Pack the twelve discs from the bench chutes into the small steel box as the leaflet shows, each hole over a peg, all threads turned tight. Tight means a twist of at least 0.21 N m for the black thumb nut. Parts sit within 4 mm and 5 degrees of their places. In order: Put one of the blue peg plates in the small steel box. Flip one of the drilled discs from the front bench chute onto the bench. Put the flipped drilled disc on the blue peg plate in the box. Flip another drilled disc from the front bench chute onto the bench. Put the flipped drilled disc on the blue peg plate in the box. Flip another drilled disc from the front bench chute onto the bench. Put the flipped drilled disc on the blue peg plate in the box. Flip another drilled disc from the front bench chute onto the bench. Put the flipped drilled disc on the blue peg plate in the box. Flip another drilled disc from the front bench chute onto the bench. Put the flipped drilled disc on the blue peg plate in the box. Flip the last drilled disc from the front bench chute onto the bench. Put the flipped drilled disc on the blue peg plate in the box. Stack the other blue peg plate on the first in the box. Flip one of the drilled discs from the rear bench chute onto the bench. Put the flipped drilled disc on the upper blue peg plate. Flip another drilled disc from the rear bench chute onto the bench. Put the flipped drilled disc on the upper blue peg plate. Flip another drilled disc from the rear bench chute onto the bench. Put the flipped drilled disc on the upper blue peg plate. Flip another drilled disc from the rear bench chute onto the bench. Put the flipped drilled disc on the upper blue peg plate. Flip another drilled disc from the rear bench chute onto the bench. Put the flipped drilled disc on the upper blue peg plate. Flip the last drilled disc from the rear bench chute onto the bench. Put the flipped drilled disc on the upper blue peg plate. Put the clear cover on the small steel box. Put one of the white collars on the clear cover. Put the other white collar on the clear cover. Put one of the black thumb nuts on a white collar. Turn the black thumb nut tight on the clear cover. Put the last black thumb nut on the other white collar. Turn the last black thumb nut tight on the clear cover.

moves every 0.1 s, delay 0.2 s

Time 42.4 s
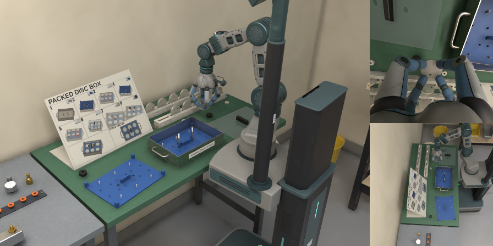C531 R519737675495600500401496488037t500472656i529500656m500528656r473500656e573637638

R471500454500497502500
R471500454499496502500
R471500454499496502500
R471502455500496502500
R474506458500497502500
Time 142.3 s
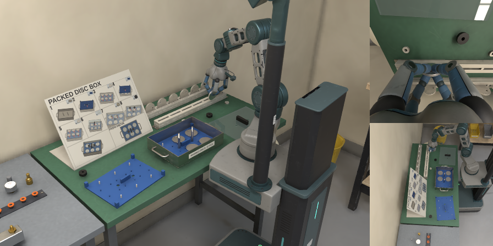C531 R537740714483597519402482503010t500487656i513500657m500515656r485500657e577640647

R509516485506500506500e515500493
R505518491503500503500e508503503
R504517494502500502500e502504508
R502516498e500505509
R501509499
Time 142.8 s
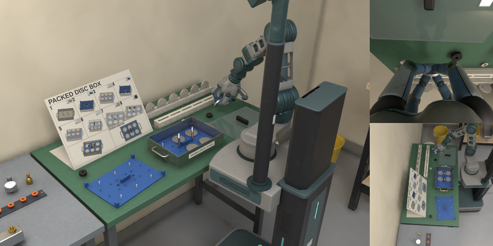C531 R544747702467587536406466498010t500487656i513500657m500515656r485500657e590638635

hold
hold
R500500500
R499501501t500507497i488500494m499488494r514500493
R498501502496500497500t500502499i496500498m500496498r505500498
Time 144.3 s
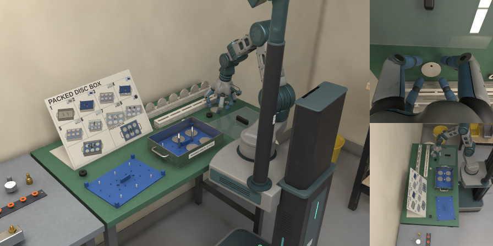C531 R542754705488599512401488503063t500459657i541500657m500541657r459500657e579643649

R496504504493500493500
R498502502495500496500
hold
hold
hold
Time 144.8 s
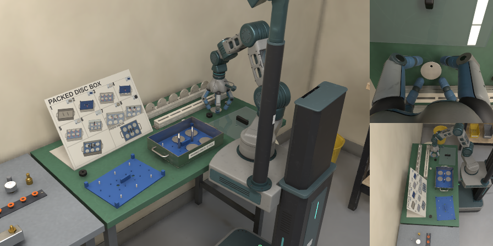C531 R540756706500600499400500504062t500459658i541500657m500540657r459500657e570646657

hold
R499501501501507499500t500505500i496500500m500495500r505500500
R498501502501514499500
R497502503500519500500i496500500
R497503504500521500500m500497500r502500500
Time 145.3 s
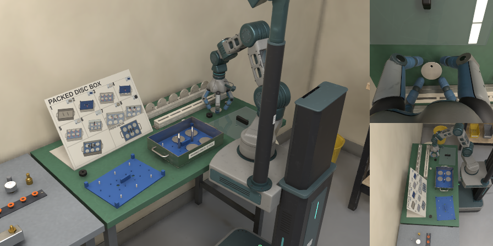C531 R540756706500600500401500511057t500462658i539500657m500538657r461500657e570646657

R498504503500516500500t500506498i492500498m500492498r508500498
R499504501500509500500t500502499i497500499m500497499r503500499
R500503500t500499501i500500501m500502501r499500501
Rt500497501r497500501
R500501500i502500501m500504501r497500501
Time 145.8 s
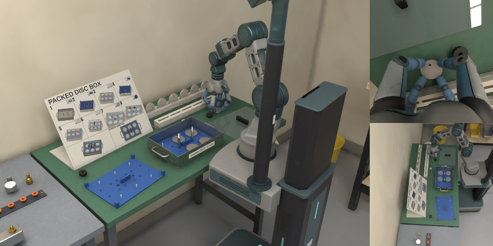C531 R539758707500600500407500537047t500467657i533500656m500532656r467500656e568647659

Rm500503501r498500501
Rt500505500m500501500r504500500
hold
Rt500499500m500499500r501500500
Rt500501499i494500498m500493498r505500498
Rt500504498i490500497m500490497r507500497
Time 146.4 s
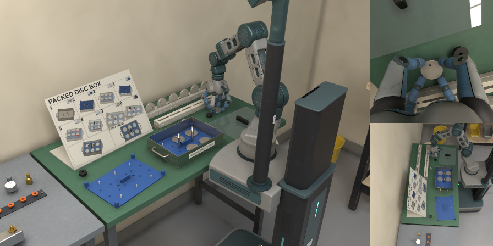C531 R539758707500600500407500537050t500467658i535500657m500536658r466500658e568647659

Ri492500497
R500500500t500504499i494500499
Rt500503499i496500499m500495499r506500499
R500500500t500503499i495500499m500495499r505500499
Rt500503499i494500498m500494498r506500498
R500498500t500503499i493500497m500493497r508500497
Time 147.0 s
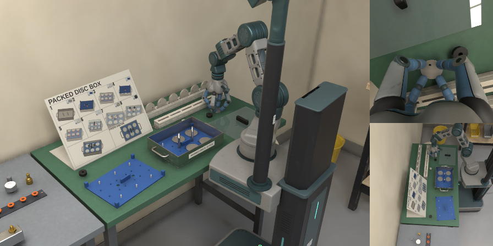C531 R539757707500600500407500536038t500471656i528500655m500529656r472500656e568647659

R500490500
R500479500
R500465499
R498455497
R493456485
R487464472499500499500
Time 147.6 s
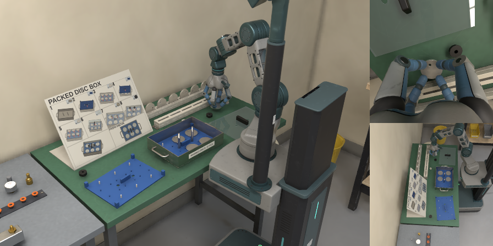C531 R539747707500600500407500536037t500472655i528500655m500528655r472500656e571643653

R481478460
R478491453498499499500
R477499449
R477500449498499500500
R477500449498499500500
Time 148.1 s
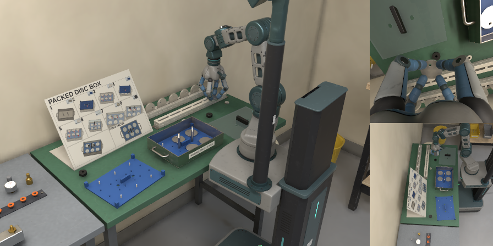C531 R532734692501600500407501536037t500472655i528500655m500528655r472500656e573639641

R477500450
R477501450498499499500
R477501449497499499500
R476500449
R476500450498500500500
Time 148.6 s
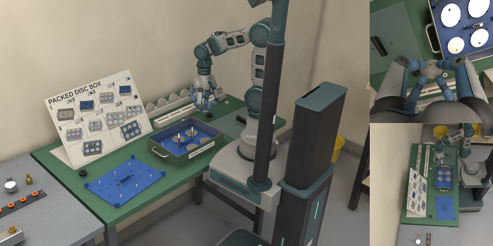C531 R520734665502600498406502535037t500472655i528500655m500528655r472500656e574637633

R477500450498499500500
R477500449
R477500450498499500500
R477500450497499500500
R477500450
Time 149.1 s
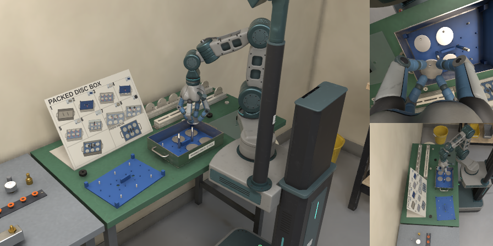C531 R508734638502600496406504534037t500472655i528500655m500528655r472500656e570637632

R477501451498499500500
R480508455
R483516463
R489523476498500500500e473504494
R494528487e478505495
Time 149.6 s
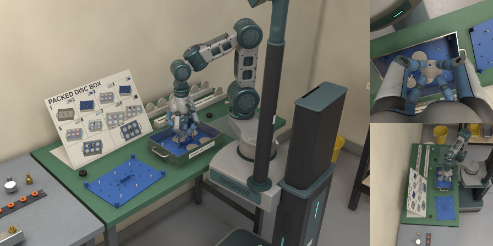C531 R496735612503600493406505533037t500472655i528500655m500528655r472500656e556637630

R499527496e483505496
R499521500e488503497
R500512501e495501500
Re500500500
hold
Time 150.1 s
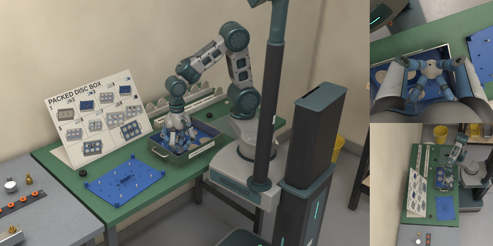C531 R493748605504600492406506532037t500472655i528500655m500528655r472500656e545639627

hold
hold
hold
hold
R500500500499499501500
R501501500498498502500
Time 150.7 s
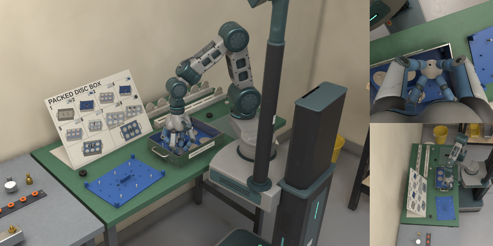C531 R493749605503600492406506532037t500472655i528500655m500528655r472500656e544639627

R502503500498498503500
R501504500
R500505500
R500506500
R500506500
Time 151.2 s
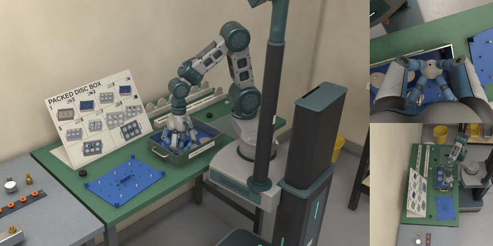C531 R493751605500599490405503530037t500472655i528500655m500528655r472500656e545639627

R500505500
R499505500i493500498
R500504500
hold
hold
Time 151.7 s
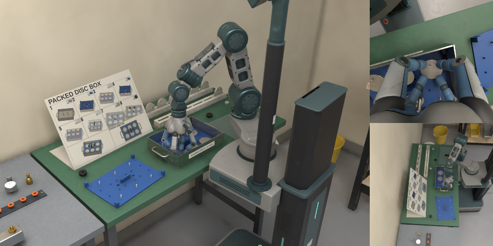C531 R493753605500599490405503530037t500472655i528500656m500528655r473500655e543639627

R500500500
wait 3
Rm500493498r507500498
Rt500501500i496500499m500497499r503500499
Rt500497501i501500500m500502501r498500501
Rt500495502i504500502m500505502r495500502
Ri505500502r494500502
Ri504500501r493500502
R500498500t500497501r492500502
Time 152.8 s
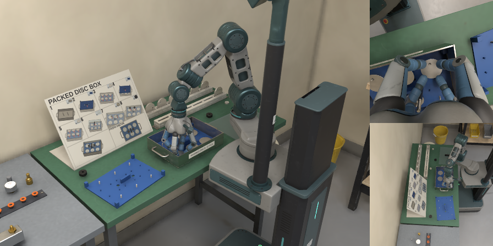C531 R493753605500599490405503530042t500469657i530500657m500531657r472500656e544639627

R500490500r491500503
R501478501r491500503
R501464503r498500501
R503457508500499500500t500501500r502500499
R508463523500498499500r503500499
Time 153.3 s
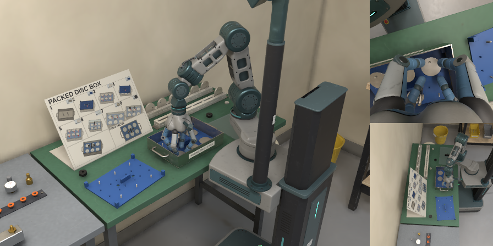C531 R493749605500599490405503530047t500466658i533500657m500533657r464500658e547638628

R514475538501498499500r503500499
R518489548501497500500
R520498551501497500500
R520502552502497500500
R519502552502497500500
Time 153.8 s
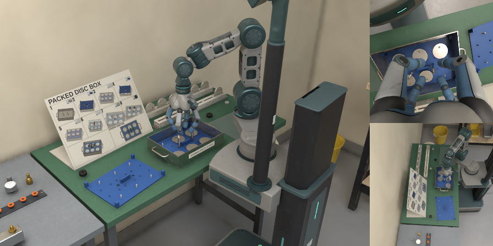C531 R499733620500599490404503527046t500467658i533500657m500533658r467500658e563637632

R520502551502497499500
R520502552502498499500
R519502552502498500500
R519502552502497500500
R519502551502497500500
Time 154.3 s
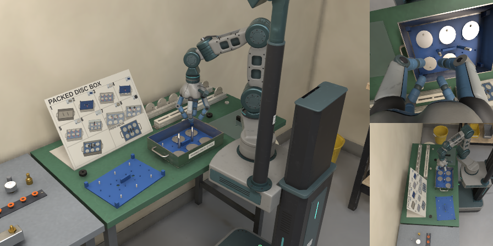C531 R509734647501600492402503522046t500467658i533500657m500533658r467500657e570637633

R519502551502497500500
R519502552502497500500
R519502552503497500500
R518502552503498500500
R519501552502498500500
